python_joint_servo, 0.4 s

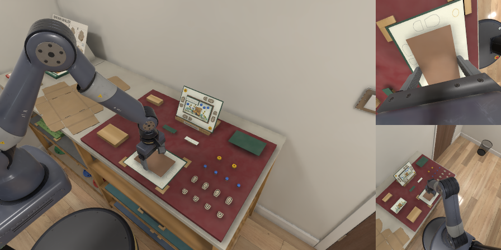R joints 33 51 92 0 37 57, 431 -244 43, 0 0 -100, -100 1 0, 91. Torso joints 545. Base. Camera 68 -686 764, 58 43 -69, 58 -81 -1
arm.servo_j([0.581, 0.889, 1.605, -0.005, 0.643, 1.002])
arm.gripper.move(0.091)
torso.move(0.545)
base.move(0.000, 0.000, 0.000)

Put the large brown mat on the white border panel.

arm.servo_j([0.579, 0.895, 1.604, -0.005, 0.639, 1.003])
arm.gripper.move(0.088)
